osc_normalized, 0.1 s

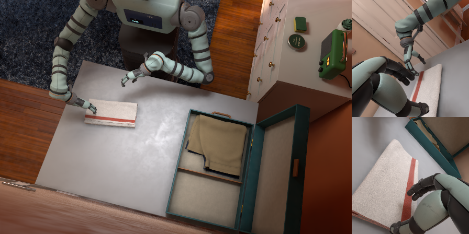R 568 -194 58, 1 7 -100, 16 98 7, 55, tips 13 6 105, 18 73 105, 3 73 105. L 405 -16 139, 24 -31 -92, -61 69 -39, 45, tips 13 -10 104, 18 -68 105, 3 -68 105. Base. Camera 991 271 1495, -32 -1 -95, -21 98 7

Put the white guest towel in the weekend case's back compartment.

[-0.012, -0.002, -0.017, 0.011, 0.000, 0.077, -0.37, 0.000, 0.000, 0.000, 0.000, 0.000, 0.000, 0.000, 0.000, 0.000, -0.050, -0.018, 0.006, -0.021, -0.023, -0.065, -0.12, 0.000, 0.000, 0.000, 0.000, 0.000, 0.000, 0.000, 0.000, 0.000, 0.000, 0.000, 0.000]
